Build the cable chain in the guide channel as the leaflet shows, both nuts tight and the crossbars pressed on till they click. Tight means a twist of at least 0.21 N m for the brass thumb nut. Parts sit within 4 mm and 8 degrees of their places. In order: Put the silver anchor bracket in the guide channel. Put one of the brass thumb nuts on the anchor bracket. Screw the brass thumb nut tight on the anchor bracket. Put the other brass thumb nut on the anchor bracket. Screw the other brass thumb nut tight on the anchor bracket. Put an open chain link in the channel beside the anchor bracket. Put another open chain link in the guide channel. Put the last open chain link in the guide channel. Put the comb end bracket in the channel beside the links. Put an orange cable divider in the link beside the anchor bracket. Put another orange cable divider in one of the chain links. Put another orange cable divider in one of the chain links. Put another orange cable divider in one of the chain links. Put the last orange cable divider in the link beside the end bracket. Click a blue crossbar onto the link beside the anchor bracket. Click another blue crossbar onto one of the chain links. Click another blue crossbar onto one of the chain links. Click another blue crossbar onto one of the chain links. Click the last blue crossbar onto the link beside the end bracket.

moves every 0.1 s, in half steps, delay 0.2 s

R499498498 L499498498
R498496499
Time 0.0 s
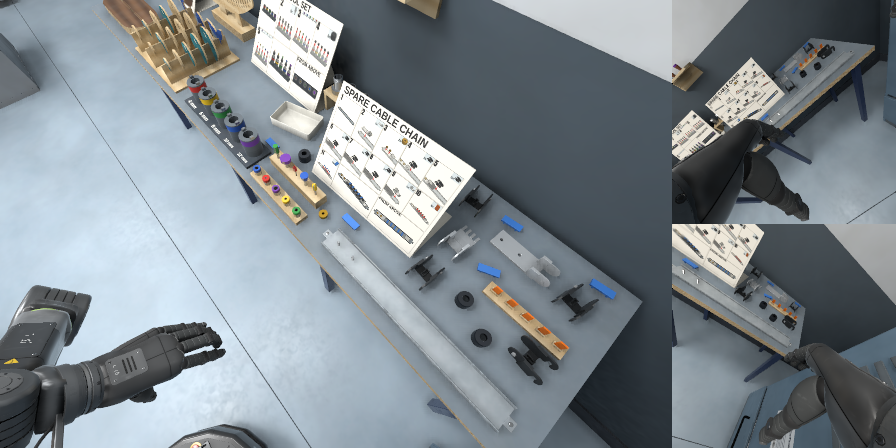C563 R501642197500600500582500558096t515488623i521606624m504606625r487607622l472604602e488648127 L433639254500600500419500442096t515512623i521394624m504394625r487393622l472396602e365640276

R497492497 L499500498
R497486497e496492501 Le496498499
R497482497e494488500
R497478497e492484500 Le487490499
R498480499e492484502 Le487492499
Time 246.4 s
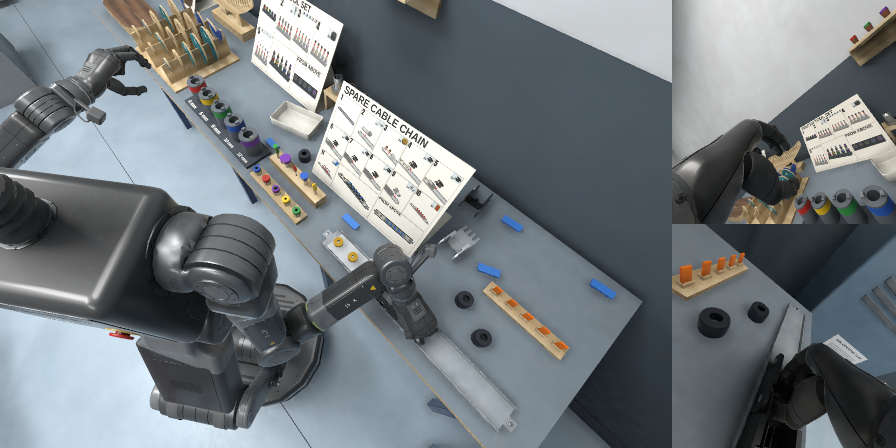C563 R541702283501600497559497419024t515518624i516572626m506543572r490541563l478540557e460681273 L375625418530571564471571436041t515481624i524425625m506426625r490460566l478461559e287639341

R502440501500498500500t500504500m500500501
R513428501504480499500l501500501
R525422501508458498500t500502500l501500501e540490464
R540418510510448497500e558486461
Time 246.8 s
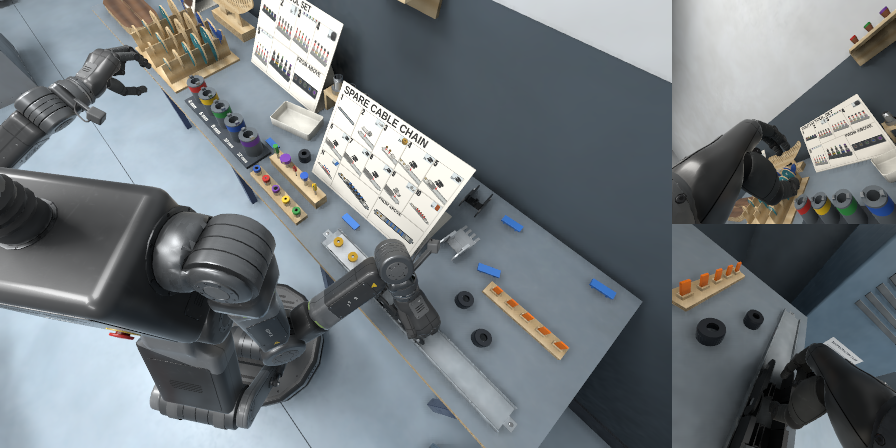C563 R542692283501600497560497420022t515521624i516572626m506543574r490541565l478540559e465681272 L375625418530571564471571436041t515481624i524425625m506426625r490460566l478461559e287639341

R554420523510446499500e579484476
R564428536511448501500e592480495
R569434547511448503500e597474506
R572442559511450503500e597470515
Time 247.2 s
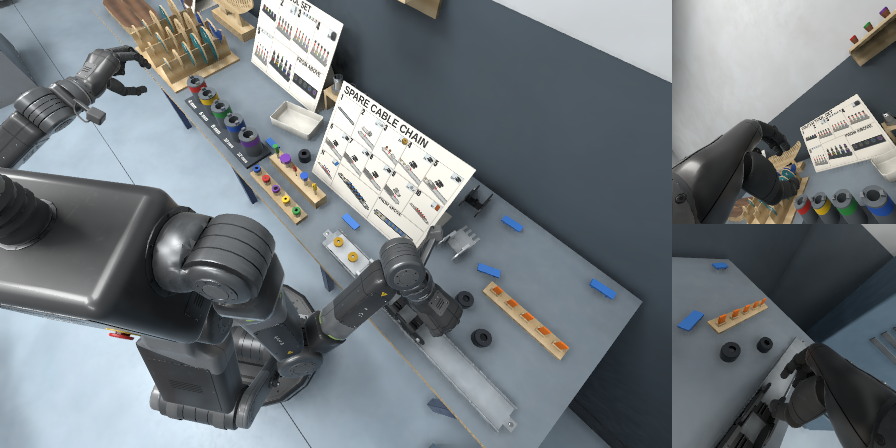C563 R551675286502600505585501447020t515522624i516572626m506543574r490541566l479540559e480677267 L375625418530571564471571436041t515481624i524425625m506426625r490460566l478461559e287640341

R572448565509454504500
R571458570507458504500
R569464577507460504500
R568472581507462502500
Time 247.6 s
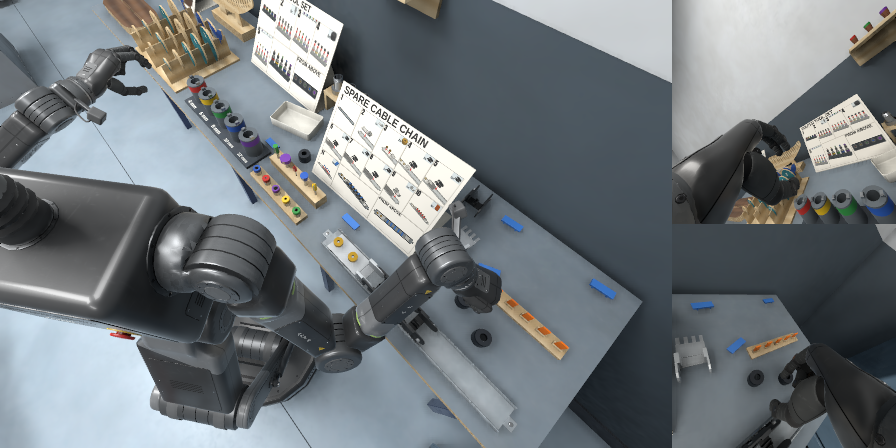C563 R566664299496599511598506480020t515522624i516572626m506543574r490541566l479540559e500670271 L375625418530571564470571436041t515481624i524425625m506426625r490460566l478461559e287640341

R567478585507462502500
R563486586507464502500
R562492589507468502500
R558500592506470500500
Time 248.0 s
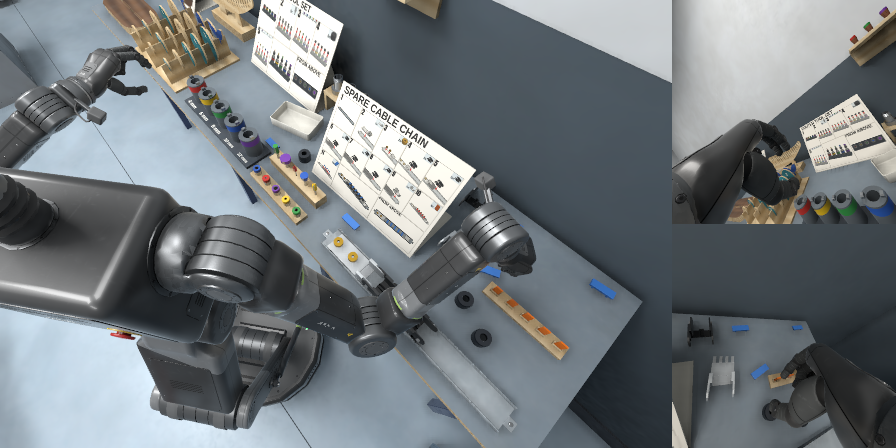C563 R580658316489598514599510509020t515522624i516572626m506543574r490541566l479540559e515661278 L375625418530571564470571436041t515481624i524425625m506426625r490460566l478461559e287640341

R555506595506470498500
R551516596506472498500
R547524597508472498500
R541534595508474498500
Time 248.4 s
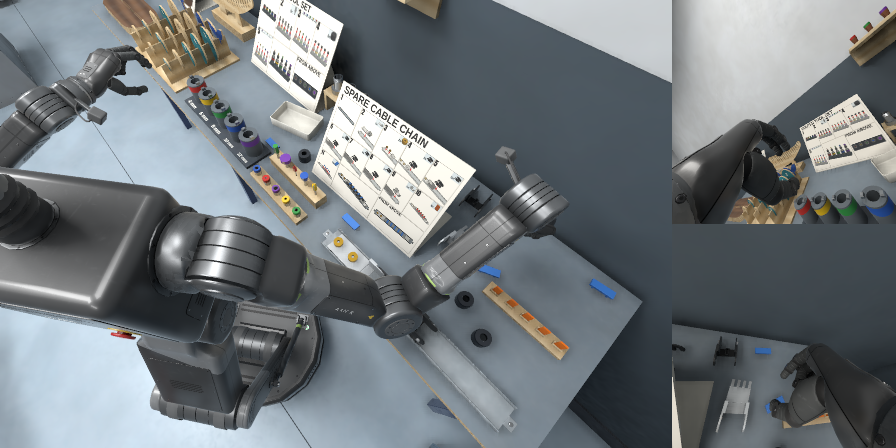C563 R592658335485598514594510532020t515522624i516572626m506543574r490541566l479540559e524652287 L375625418530571564470571436041t515481624i524425625m506426625r490460566l478461559e287640341

R536542594507476496500
R527552590507478496500
R518564586507478496500
R504576576507480496500
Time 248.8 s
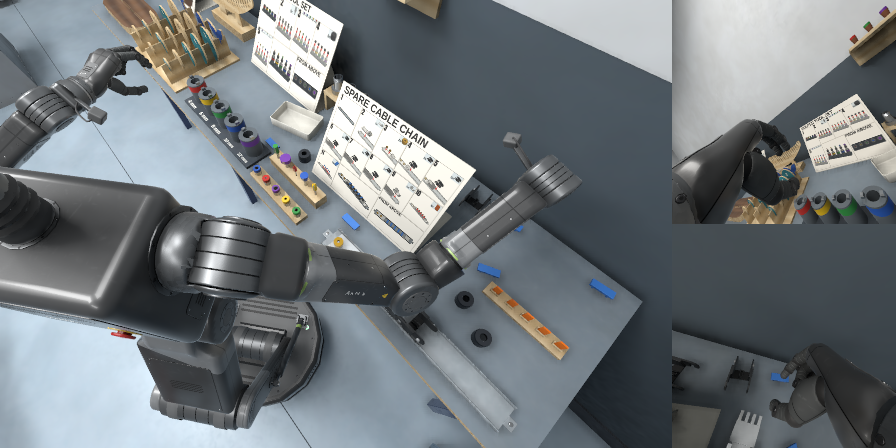C563 R601666354483597515586508550020t515522624i516572626m506543574r490541566l479540559e528646297 L375625418530571564470571436041t515481624i524425625m506426625r490460566l478461559e287640341

R493584566507480494500
R483588550507482494500
R476582534507484496500
R476564517506488498500
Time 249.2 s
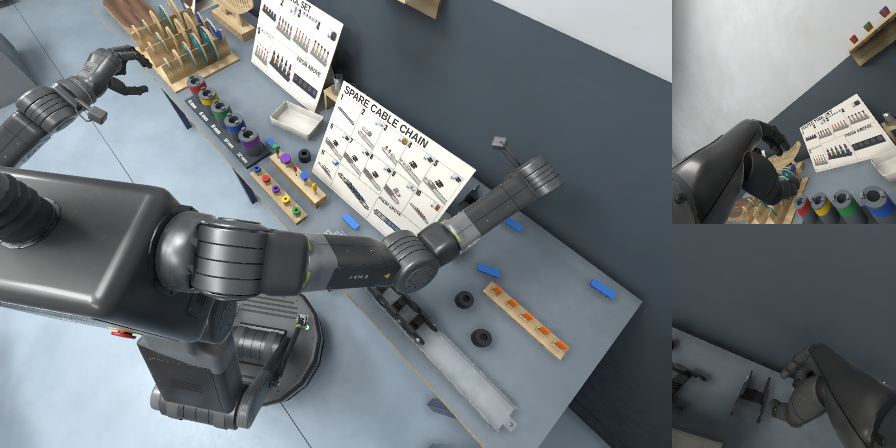C563 R602681369482597517577503563020t515522624i516572626m506543574r490541566l479540559e527645305 L375625419530571564470571436041t515481624i524425625m506426625r490460566l478461559e287640341

R483538507504492499500
R490516501
R494504500500498500500
hold
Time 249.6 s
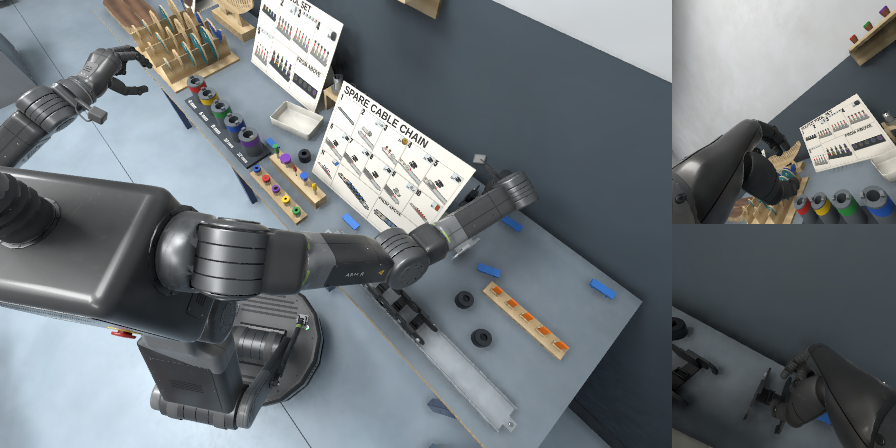C563 R599693372482596519572500569020t515522624i516572626m506543574r490541566l479540559e524649305 L375625419530571564470571436041t515481624i524425625m506426625r490460566l478461559e287640341

hold
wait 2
R498496499
R496496499
R496496499
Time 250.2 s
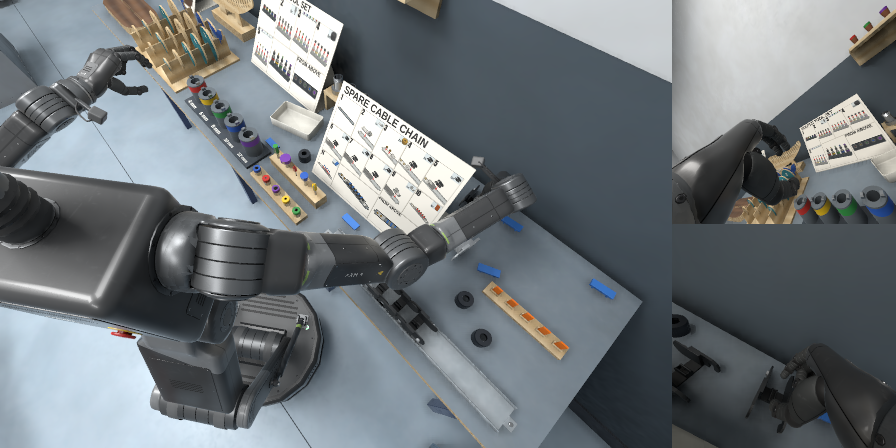C563 R598693372482596519572500570020t515522624i516572626m506543574r490541566l479540559e524649305 L375625419530571564470571436041t515481624i524425625m506426625r490460566l478461559e287640341

hold
hold
R498508501500498500500
R496520501
R496530501
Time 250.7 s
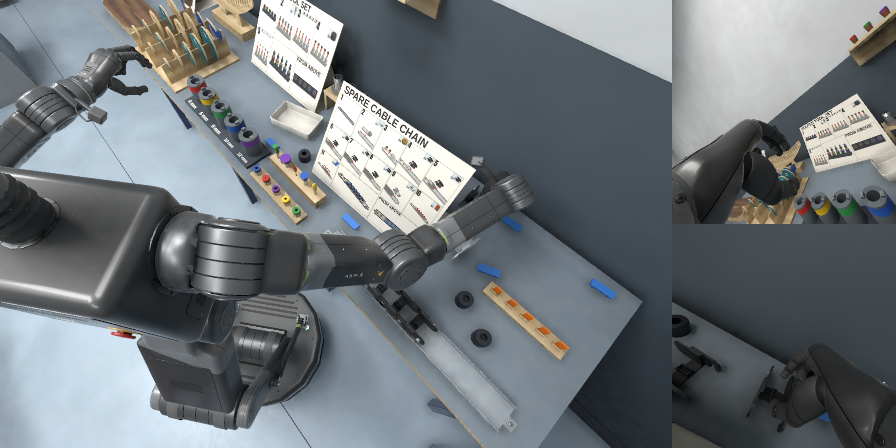C563 R598693372482596519572500570020t515522624i516572626m506543574r490541566l479540559e524649305 L375625418530571564470571436041t515481624i524425625m506426625r490460566l478461559e287640341

R498534501
R498532501
R498526501
R498518499
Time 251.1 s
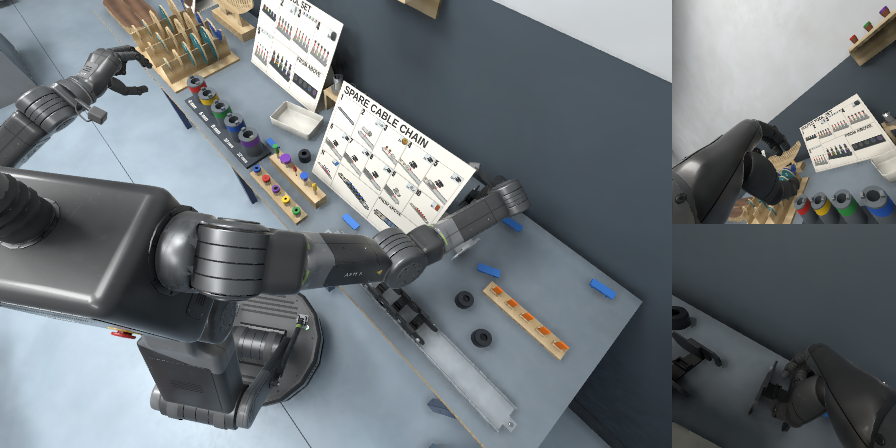C563 R598700372481596519571500570020t515522624i516572626m506543574r490541566l479540559e524649307 L375625418530571564470571436041t515481624i524425625m506426625r490460566l478461559e287640341

R497512497
R495512497498498501500
R498506499
Rr500499501
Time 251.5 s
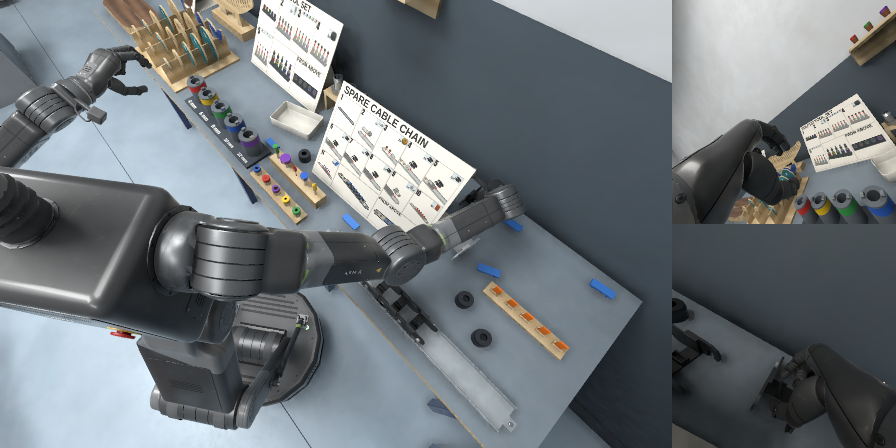C563 R598703372482597519571500570020t515522624i516572626m506543574r490541565l479540559e524649307 L375625418530571564470571436041t515481624i524425625m506426625r490460566l478461559e287640341

hold
Rt500502500i499496499
Rt500504500i499493499r500500501
Rt500504500i500494500
Rt500504500i500496500
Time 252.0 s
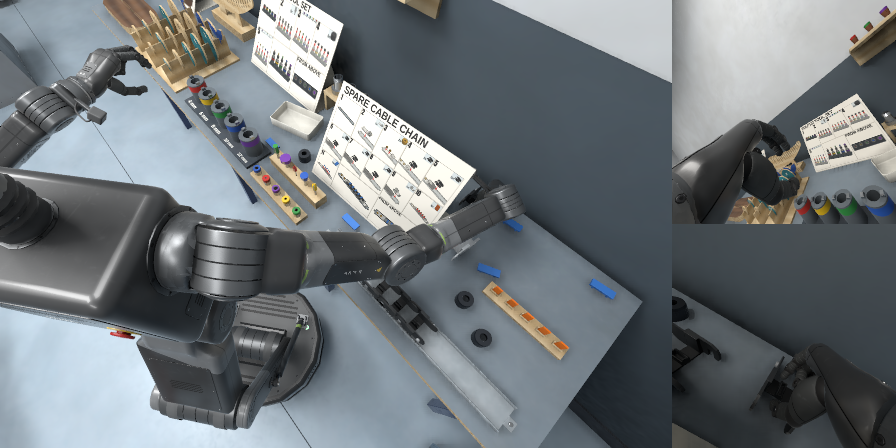C563 R598703372482597518571500571017t515524624i515568625m506543574r490540565l479540559e524648308 L375625418530571564470571436041t515481624i524425625m506426625r490460566l478461559e287640341

Rt500503500i500495500
Rt500504500i500495500
Rt500504500i500499500
Rt500501500i500497499
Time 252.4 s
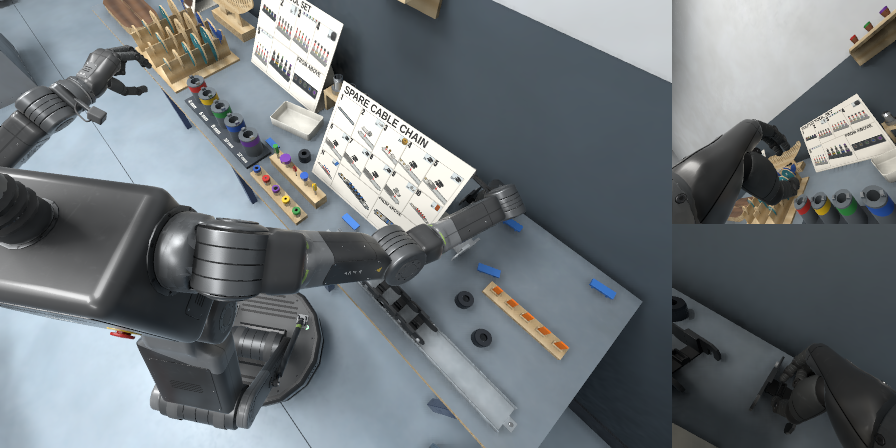C563 R598703372482597518571500571011t515528624i515564626m506543574r490540565l479540559e524649308 L375625418530571564470571436041t515481624i524425625m506426625r490460566l478461559e287640341

Rt501510497i502486496m500500499r500500499l500500499
Rt502521493i504476491m500500497r500500497l500500497
Rt503528489i506470487m500500497
Rm500500497r500500497l501500498
Rt502529489m500500497r500500497l501501498
Rm500500497l501501498
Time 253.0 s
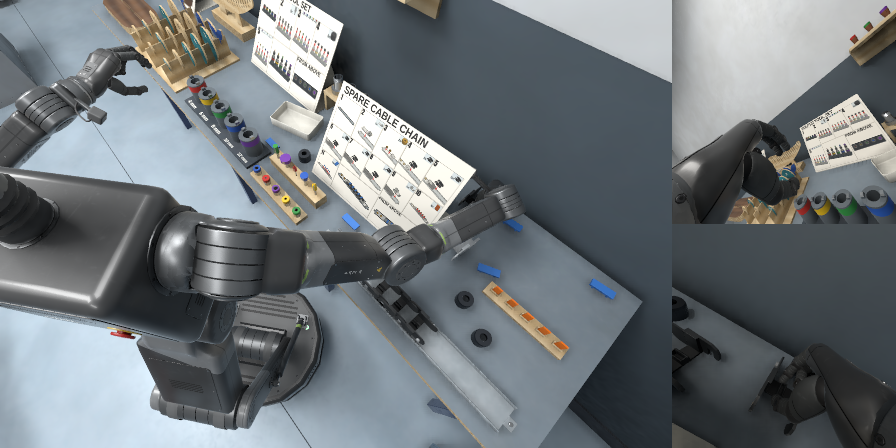C563 R598703372482597518571500571008t516529624i515562625m506543571r490540562l478540557e524648308 L375625418530571564470571436041t515481624i524425625m506426625r490460566l478461559e287640341

Rm500500497r500501497l500500498
R498500499m500500497l500500498
R498492499
R498480499500502500500m500500497r500501498l500501498
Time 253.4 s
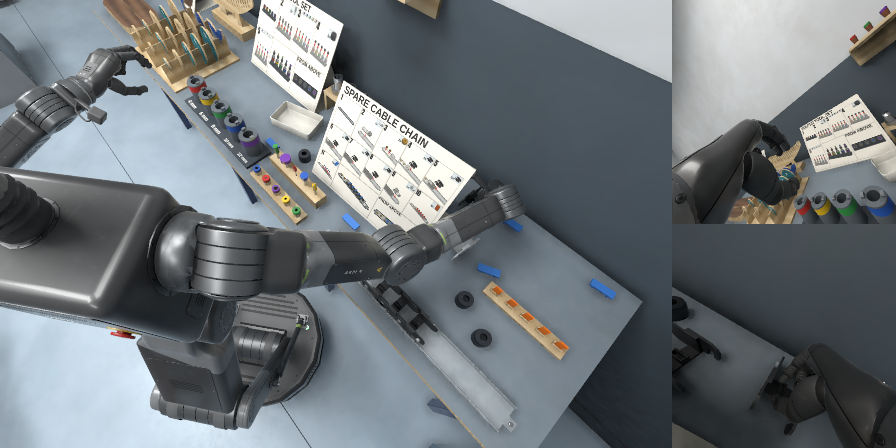C563 R598703372482597518571500571009t516529624i515562625m506544568r490541559l479540554e524648308 L375625418530571564470571436041t515481624i524425625m506426625r490460566l478461559e287640341

R500464494500508500500
R505456482500516500500m500501497r500501498l500501498
R515466450499530502500t503522493i504479492
R523480419496540507500t502513496i502487496m500501498r500501499
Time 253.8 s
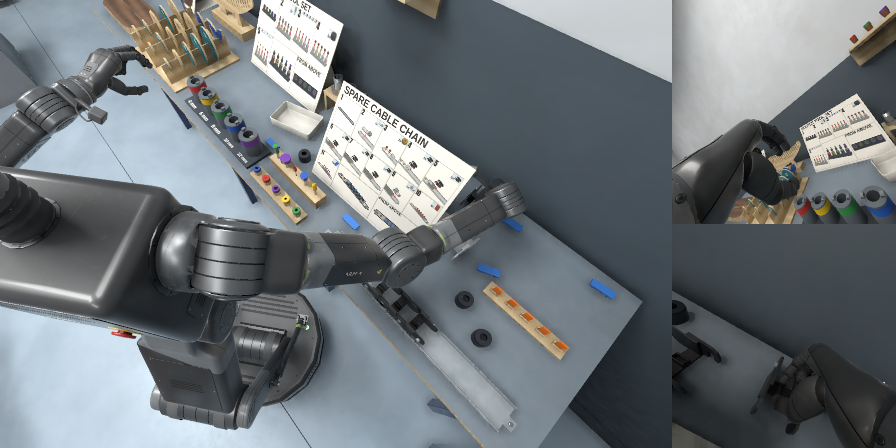C563 R598699371482597519573500568009t514529624i515562625m506544564r490542557l478541552e523650304 L375625419530571564470571436041t515481624i524425625m506426625r490460566l478461559e287640341

R522490400494544510500t503515496i502485496
R519492395494542510500t503518495i502482494
R508494394496540509500t503520493i504479492
R500492394496538509500t503524492i504476490m500500501
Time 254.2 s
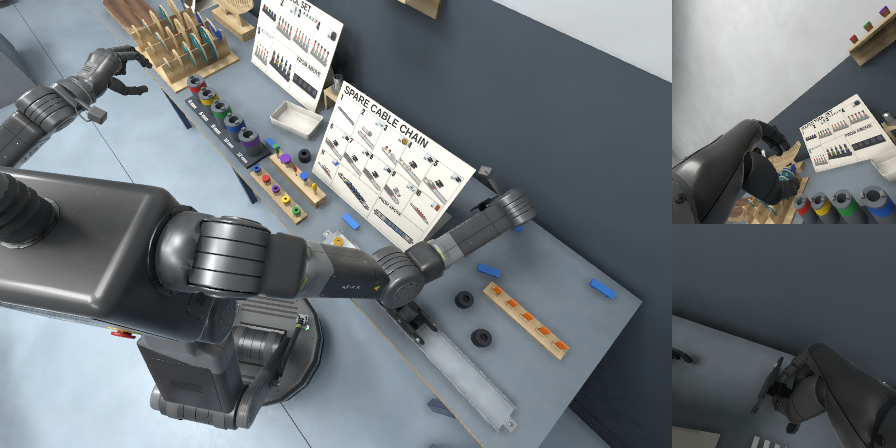C563 R603695354483596521589506545010t515529624i515563626m506545562r490543556l478542551e522655293 L375625418530571564470571436041t515481624i524425625m506426625r490460566l478461559e287640341

R492492394496538509500t504526490i505474488
R483490395497538511500t504529488i506472487
R476488397499538511500
R468486399498538509500
